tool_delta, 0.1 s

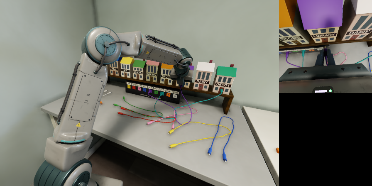R 252 267 689, 28 76 58, 90 0 -44, 10. Base. Camera 430, 0 43 90, 100 -1 0

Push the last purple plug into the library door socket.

R500500500500500500495 B500500500
